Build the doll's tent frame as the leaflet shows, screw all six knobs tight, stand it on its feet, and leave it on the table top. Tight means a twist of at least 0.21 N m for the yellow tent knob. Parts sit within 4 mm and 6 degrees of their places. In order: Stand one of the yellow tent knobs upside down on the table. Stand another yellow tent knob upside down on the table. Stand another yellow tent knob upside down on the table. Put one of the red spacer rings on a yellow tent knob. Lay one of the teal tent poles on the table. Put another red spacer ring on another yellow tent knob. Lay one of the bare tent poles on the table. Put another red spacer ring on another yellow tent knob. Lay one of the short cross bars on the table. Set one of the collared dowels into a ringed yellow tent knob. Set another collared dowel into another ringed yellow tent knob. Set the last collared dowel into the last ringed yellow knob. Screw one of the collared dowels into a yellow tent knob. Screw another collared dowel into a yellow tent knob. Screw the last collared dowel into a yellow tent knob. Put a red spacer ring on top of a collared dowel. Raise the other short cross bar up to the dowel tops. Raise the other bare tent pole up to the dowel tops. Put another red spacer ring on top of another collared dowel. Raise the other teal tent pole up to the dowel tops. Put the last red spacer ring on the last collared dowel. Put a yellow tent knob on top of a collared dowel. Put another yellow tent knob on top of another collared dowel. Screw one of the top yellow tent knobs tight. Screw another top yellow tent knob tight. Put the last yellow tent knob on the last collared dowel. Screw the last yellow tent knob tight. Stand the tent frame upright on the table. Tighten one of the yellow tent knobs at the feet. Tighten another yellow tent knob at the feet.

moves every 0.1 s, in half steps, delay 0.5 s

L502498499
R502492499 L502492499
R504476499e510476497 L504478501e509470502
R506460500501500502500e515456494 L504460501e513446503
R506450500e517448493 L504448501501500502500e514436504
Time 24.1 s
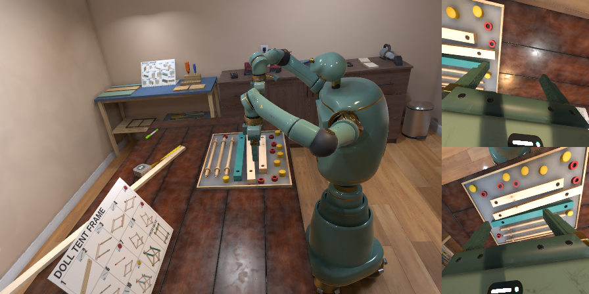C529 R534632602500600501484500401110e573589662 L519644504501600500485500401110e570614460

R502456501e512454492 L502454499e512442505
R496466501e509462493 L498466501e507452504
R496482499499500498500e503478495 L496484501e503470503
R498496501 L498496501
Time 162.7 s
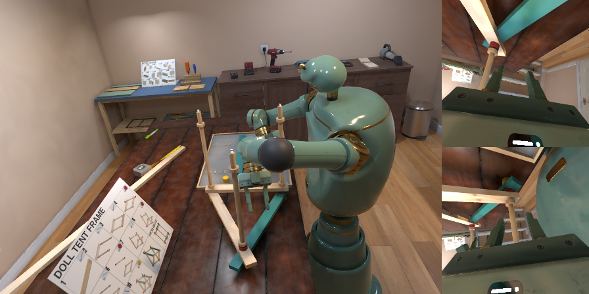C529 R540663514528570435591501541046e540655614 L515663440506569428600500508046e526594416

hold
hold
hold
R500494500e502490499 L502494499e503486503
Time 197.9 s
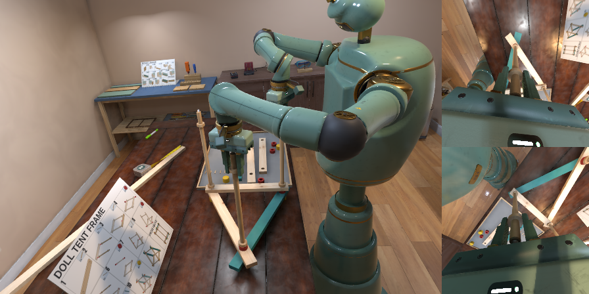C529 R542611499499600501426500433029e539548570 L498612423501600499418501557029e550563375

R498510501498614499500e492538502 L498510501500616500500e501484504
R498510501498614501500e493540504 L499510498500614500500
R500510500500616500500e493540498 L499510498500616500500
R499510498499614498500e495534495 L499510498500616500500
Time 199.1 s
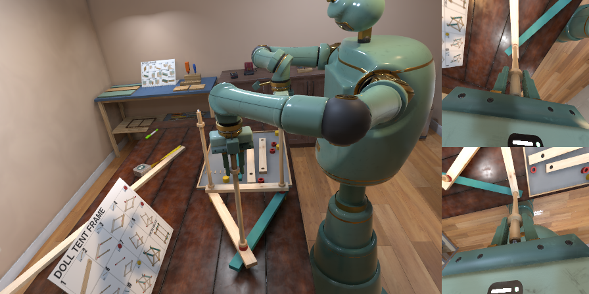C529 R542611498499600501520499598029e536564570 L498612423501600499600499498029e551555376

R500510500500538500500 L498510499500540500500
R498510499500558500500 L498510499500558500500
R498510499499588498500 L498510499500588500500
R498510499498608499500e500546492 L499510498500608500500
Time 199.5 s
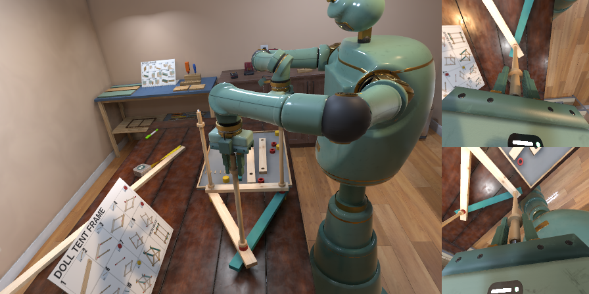C529 R543611498499600501562500578029e535568569 L498612423501600499588499453029e551554376

R500510500498612501500e500548494 L500510500500614500500
R500510500500614500500e501544489 L500510500500586500500
R498510499499614498500 L499510498499542498500
R498510499499586498500
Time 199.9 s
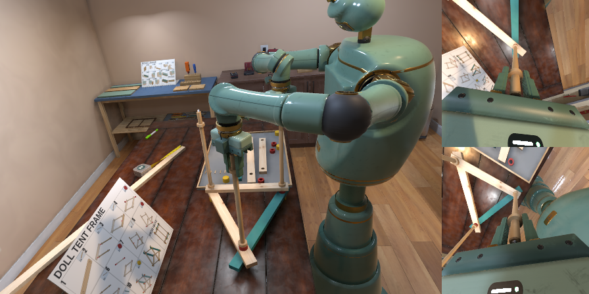C529 R543611498499600501587500550029e535570569 L498612423501600499564499423029e551553376

R498510501499542498500
R500510500 L500510500
hold
R498500499500500500500 L498500499500500500500
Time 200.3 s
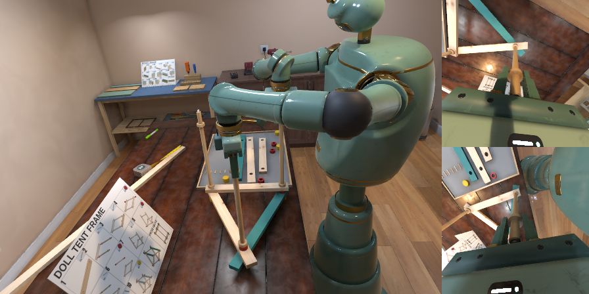C529 R543611498499600501596502471029e535578567 L498612423501600499502499400029e552552376

hold
hold
hold
R502500501 L502500501
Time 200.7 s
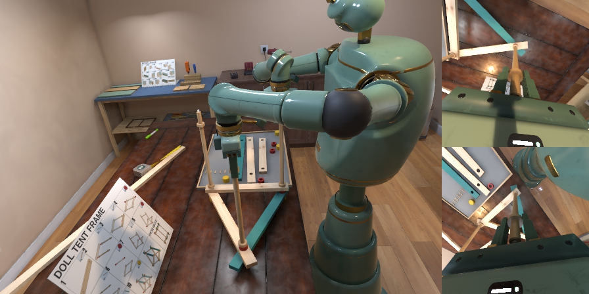C529 R543611498499600501584501445029e535581566 L498612423501600499500499400029e552552377

hold
hold
hold
R500500500500500500510 L500500500500500500510
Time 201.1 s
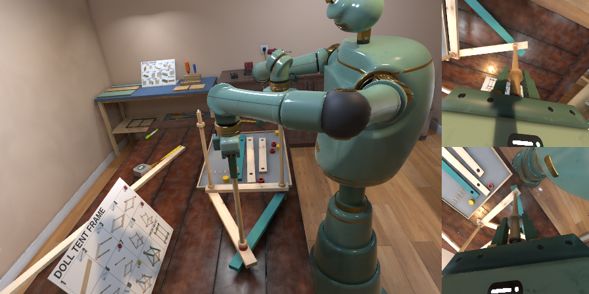C529 R542611498500600501584501445029e535581566 L498612423501600499500499400029e552552377

R500500500500500500508 L500500500500500500508
hold
hold
R502502499500478500500 L502502501500478500500
R502506499500432500500 L502506501498434501500
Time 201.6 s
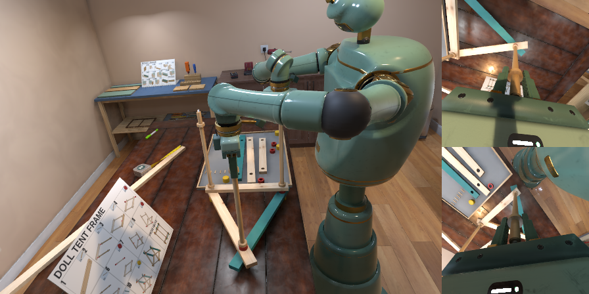C529 R542611498499600501584501445029e535581566 L498612423501600499500499400029e552552377

R502506501500396500500 L502506499498400501500
R502502501500382500500 L502502499500386500500
R501498502500382500500 L502500499501386502500
R500496500500382500500 L502498499500386500500
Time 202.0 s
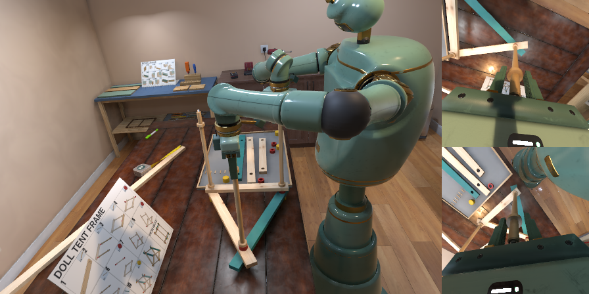C529 R542611498499600501584501445037e535581566 L498612423501600499500499400037e552552377

R502496499500382500500e501470504 L500498500500386500500
R500496500500382500500 L500498500500386500500
R500496500500380500500 L500498500501384502500
R501498502500380500500 L502498501501384502500
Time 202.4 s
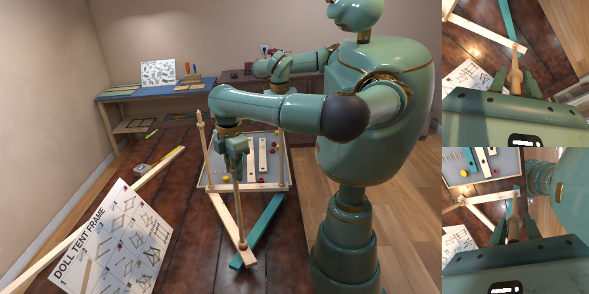C529 R542613498499600501600501508037e535575568 L498613423501600499559498419037e551554376

R502498501500380500500 L502498501500386500500
R502498499500382500500 L500498500500388500500e498502501
R500498500500380500500 L500498500500386500500
R500498500500380500500e504476501 L502498499500384500500
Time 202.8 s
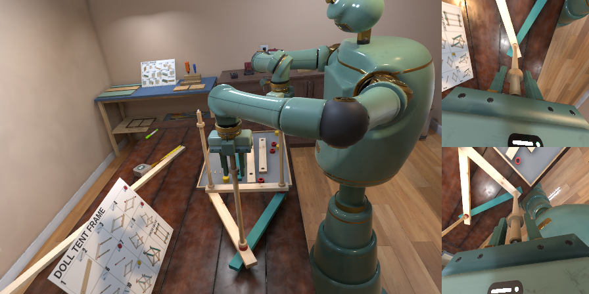C529 R542612498499600500548500588037e536566570 L498613423501600499600499501037e551557376

R502498499502380499500 L502498499500384500500
R502498499502380499500 L500498500498386501500
R500498500500382500500 L502500499500386500500
R501500502499380498500 L501500502500386500500
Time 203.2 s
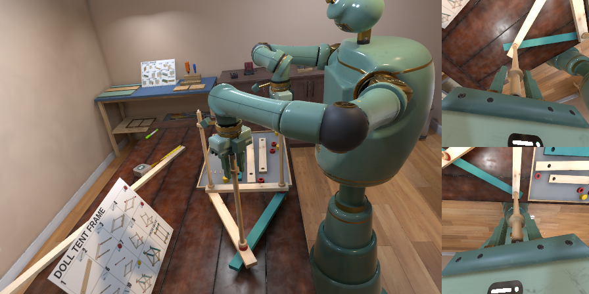C529 R542612498499600500463499593037e537559570 L498613423501600499566500576037e551558375

R501500502499380498500 L502500501500386500500
R500500500500380500500 L500498500498386501500
R502498499500382500500e504486499 L502498499500386500500
R502498499500382500500 L501500502500386500500
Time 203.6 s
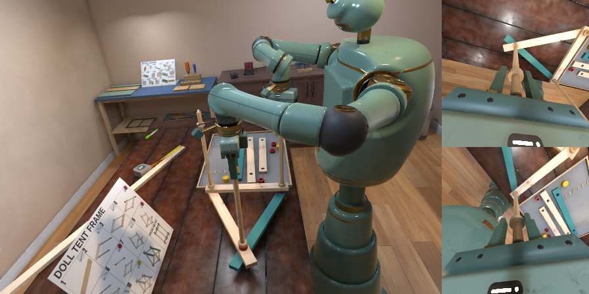C529 R542611498499600501408499540037e537554570 L498612423501600499497501600037e551560375

R500500500500404500500 L501500502500386500500
R501500502500448500500 L500500500500384500500
L502500499500386500500e500504500
L502500499500386500500
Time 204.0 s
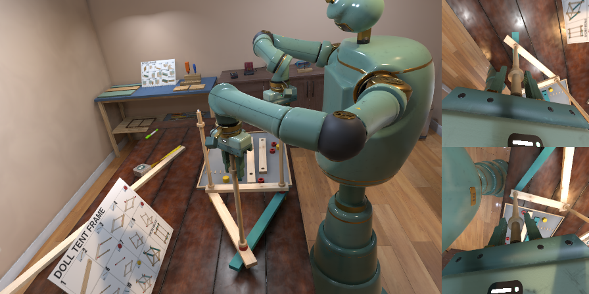C529 R542612499499600501411500454037e539549570 L498612423501600499423502563037e550563375

L502498501500386500500
L501500502500384500500
L500500500500406500500
L500500500500450500500
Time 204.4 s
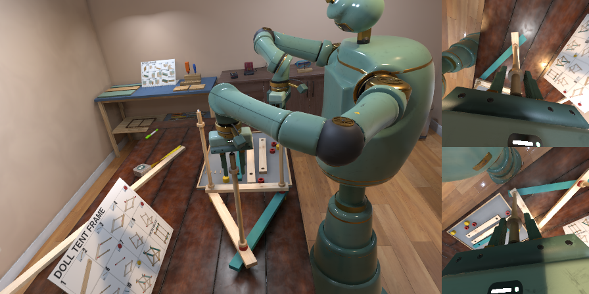C529 R542612499499600500458500409037e539547570 L498612423501600499401501484037e550566375

R502500499500500500463 L502500499500486500463
hold
hold
hold
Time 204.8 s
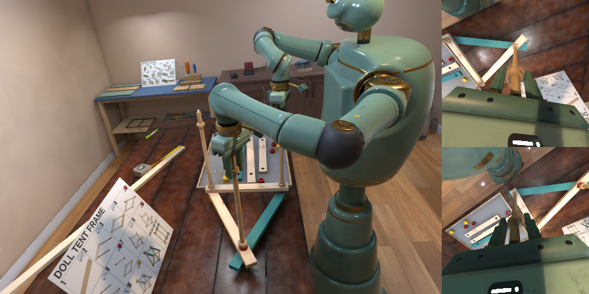C529 R542611499499600500458500409037e539547570 L498612423501600499447499415037e549568375

R500500500500522500500 L500500500500522500500
R500504500500568500500 L500504500500566500500
R500508500500604500500 L501506502500600500500
R500508500500618500500 L500506500500612500500
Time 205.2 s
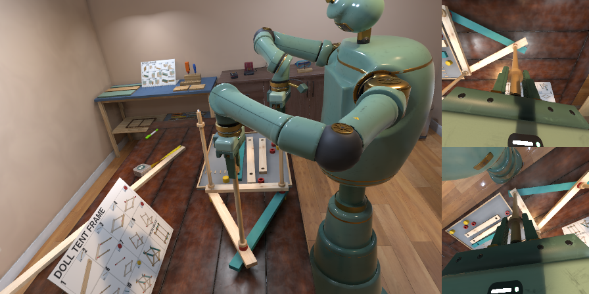C529 R542612499499600500458500409029e539547570 L498613423501600499466499406029e549569375

R500508500500620500500e492530500 L500506500499616498500
R500508500499620498500e492534500 L500508500499616498500
R500508500498622499500e493532504 L500508500499616498500
R501508502498620501500e494532500 L502508499500616500500
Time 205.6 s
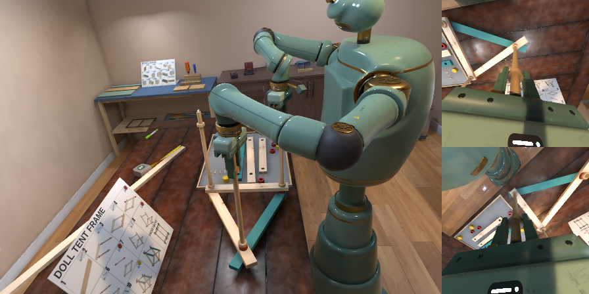C529 R542612498499600500439500420029e539548570 L498613423501600499447499415029e550568375

R500508500500606500500 L502508499500602500500
R500508500499576498500 L499508498499572498500
R498500501500496500500 L498500501500496500500
R498500501 L500500500
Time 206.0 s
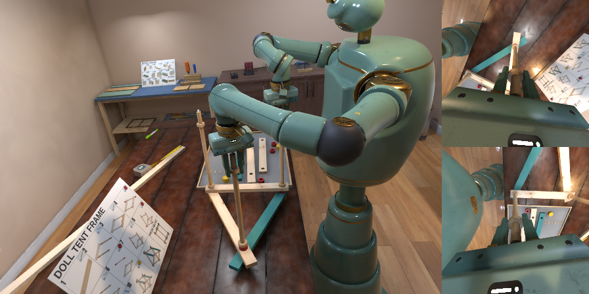C529 R542612498499600501400499506029e538554570 L498613423501600499400501493029e550565375

hold
hold
hold
L500502500500548500500
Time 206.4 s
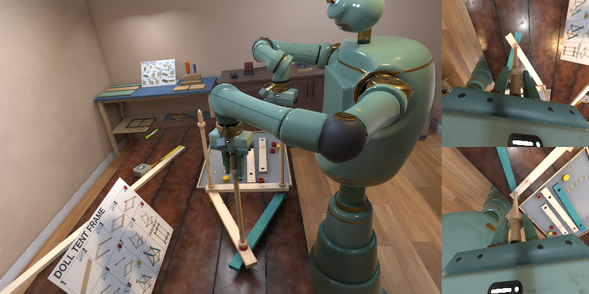C529 R542612498499600501422499563029e537557570 L498613423501600499414501550029e550563375

L500502500500596500500
L501502502500616500500
L501502502500618500500
L500502500500618500500
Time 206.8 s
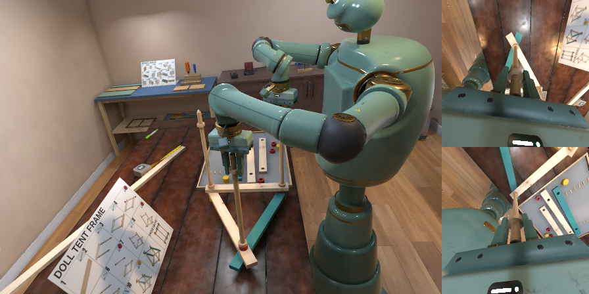C529 R542612498499600501415499553029e537556570 L498613423501600499408501540029e550564375

L500502500500614500500
R500500500500500500500 L500500500500466500500
hold
hold
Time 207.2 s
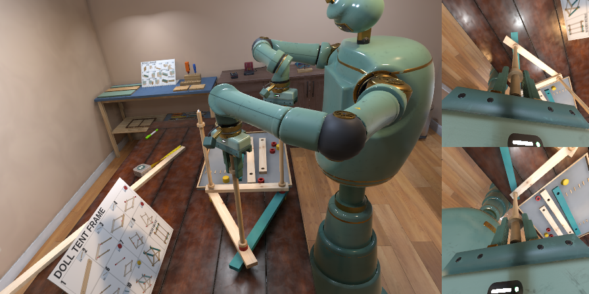C529 R542612499499600501415499553029e537556570 L498613423501600499443501582029e550562375

L502498501
hold
R502500499500500500517 L502498501500498500517
hold
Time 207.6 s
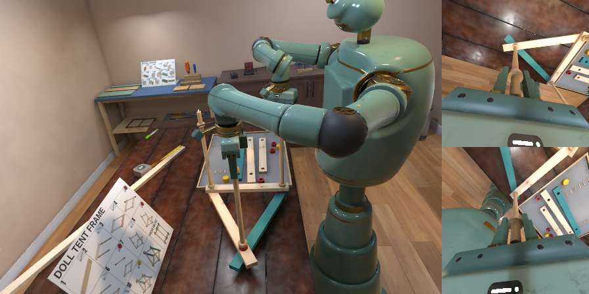C529 R542612499499600500415499553029e537556571 L498613423501600499485501599029e550561375

hold
L500500500
R500488500 L500492500
R500462500 L500468500
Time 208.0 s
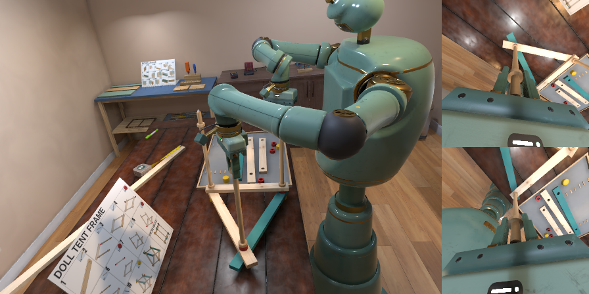C529 R542612498499600500415499553029e537556571 L498613423501600499468501595029e550562375

R501432502 L502440499
R502404501 L502414499
R491400505500494500500 L506406507500498500500
R459420518500476500500 L517414524500496500500
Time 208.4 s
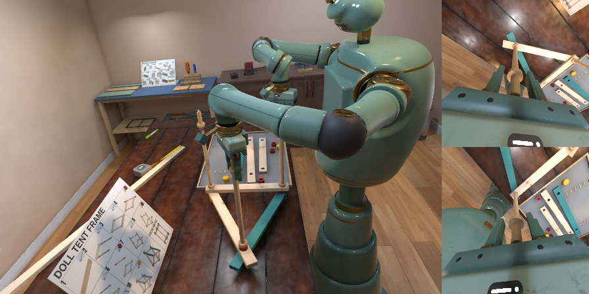C529 R542612498499600500415499553046e537556570 L498613423501600499467501595046e550562375

R428452533500458500500 L531440543500492500500
R406478543502444499500 L546472568498490501500
R395494546502438499500 L554496574499488498500
R391500547500436500500 L547502564499490498500
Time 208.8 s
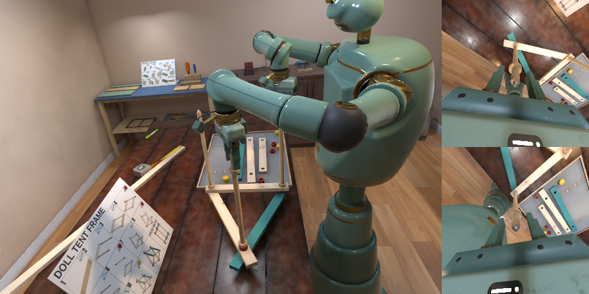C529 R542599499499600500415499553046e539548571 L498601423501600499467501594046e550557376

R393502547501436502500 L532502541500492500500
R391502547501436502500 L518502520
R391502547501436502500
R389502548501436502500
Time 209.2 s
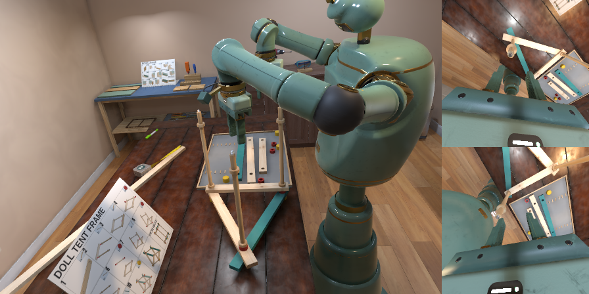C529 R529587504499600500404499528046e544539575 L504588432500600499462501593046e549550379

R398502543501440502500 L500500500
R417502536501450502500
R444502524501466502500
R472502512501482502500
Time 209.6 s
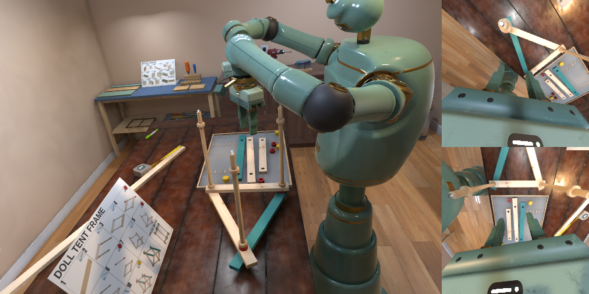C529 R503587516500600500403500476046e544538574 L511589441500600498457502590046e546551382

hold
hold
hold
B501502500
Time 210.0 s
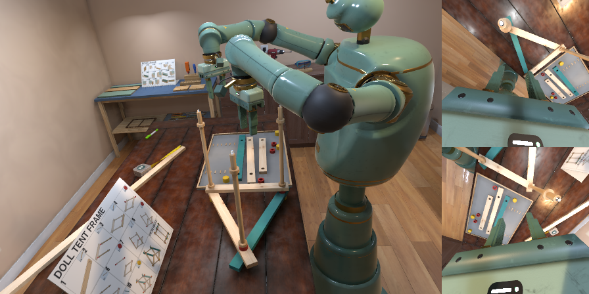C529 R485587524501600500418501443046e542540567 L511589441500600499457501590046e546551382

B505509500
B511519500
B516527500
B519532499
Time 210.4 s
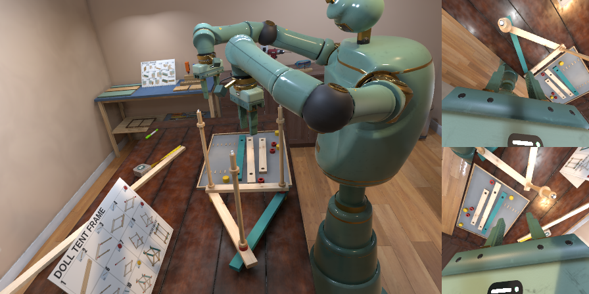C529 R481587525500600500423500436046e541540565 L511589441500600499457501590046e546551382

B519533499
B516529500
L505496505500500500500 B512520500
hold
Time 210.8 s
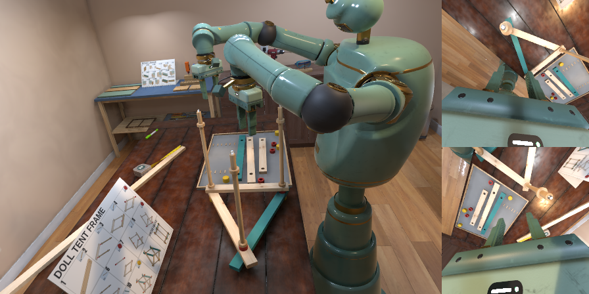C529 R479587523499600500423500437046e538540561 L509588439500600498457502590046e543551378

hold
hold
hold
hold
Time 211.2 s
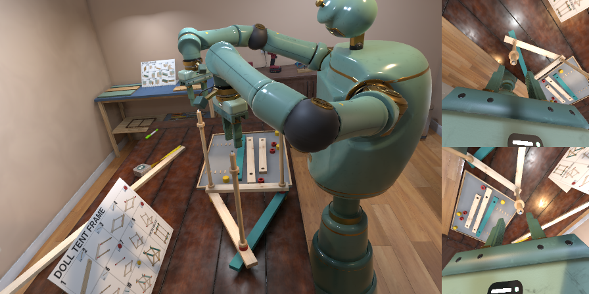C529 R469587508500600501423501437046e530540549 L498589425501600499457501590046e535551366

L499502496
hold
hold
hold
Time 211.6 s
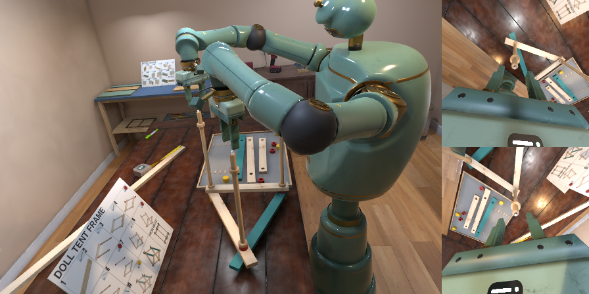C529 R468587508500600500423500437046e528540547 L498588424501600499457501590046e533551364

hold
hold
hold
hold
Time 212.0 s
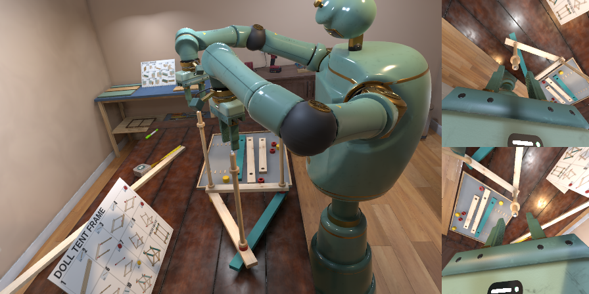C529 R468587507500600501423500437046e528540547 L497589423501600499457501590046e533551364

hold
hold
hold
hold
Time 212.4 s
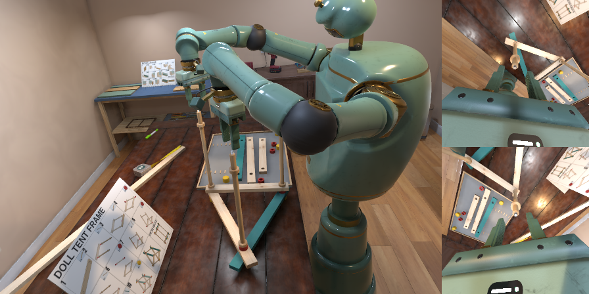C529 R468587507500600501423500437046e528540547 L497589423501600499457501590046e533551364

hold
hold
hold
R500528500 L502530499
R500560500 L502562499500502500500
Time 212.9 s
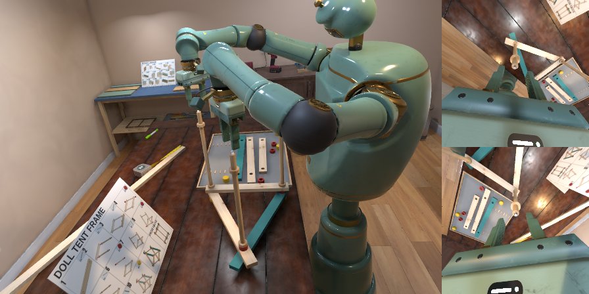C529 R468587507500600501423500437046e528540547 L497589423501600499457501590046e533551364

R500582500 L500580500
R500586500 L500584500
R500574500 L500574500
R502550499 L502552499
R502526499 L504528499
R502508499
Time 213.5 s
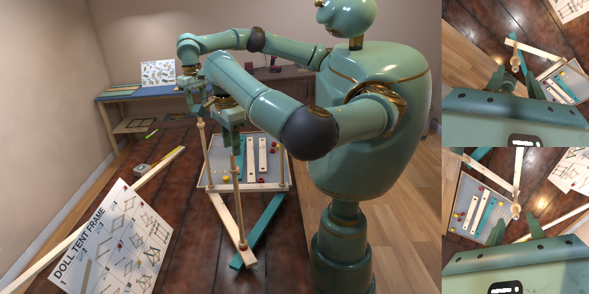C529 R468593507500600501423500437046e527544548 L498595423501600499458501591046e533554363

hold
hold
R500498500500500500460 L500498500500500500460
R500498500500500500460 L500498500500500500460
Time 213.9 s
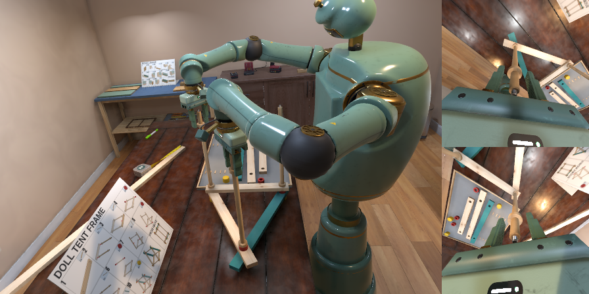C529 R468609507500600501423500436046e525552551 L497611423501600499458502591046e532562362

R502498499500500500460 L500500500500500500460
R502500501500500500490
R502500501500500500490
R500500500500500500490 L502498501
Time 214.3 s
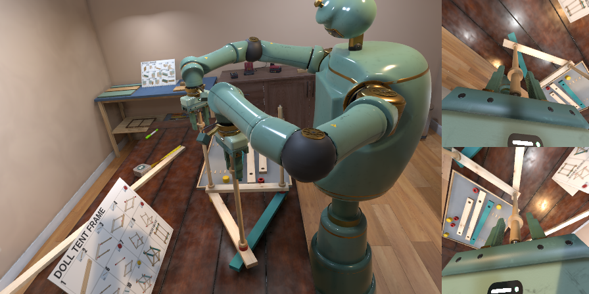C529 R468610507500600500423500436046e525552552 L498612423501600499458501591046e532563361

L502498501500500500490
L502498501500500500490
R502500501 L502498501500500500490
hold
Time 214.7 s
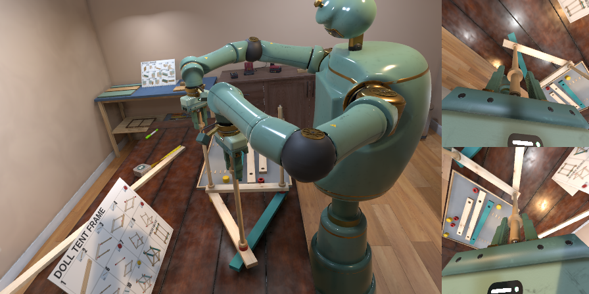C529 R468610507500600500423500436029e525552552 L497612423501600499458501591046e532563361

hold
hold
hold
hold
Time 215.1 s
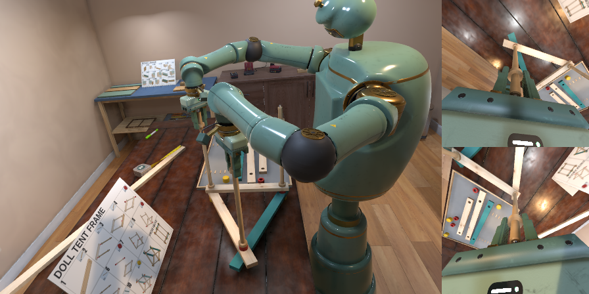C529 R468610507500600501423500436029e525552551 L498612423501600499458501591029e532563361

R500504500500548500500
R501508502500594500500
R501508502500614500500
R501508502500618500500
R500508500500616500500
R500508500500614500500
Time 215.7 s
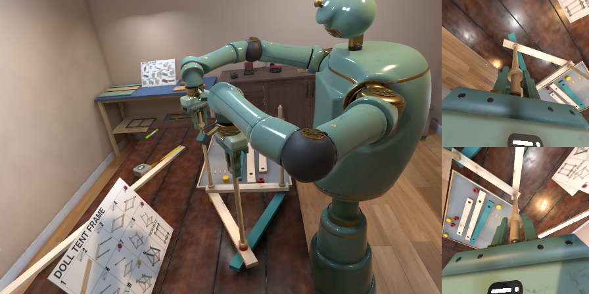C529 R468610507500600500423500437029e525552552 L498612423501600499458501591029e532563361

R501508502500614500500
R501508502499618498500e497522505
R501508502499618498500
R500508500500618500500
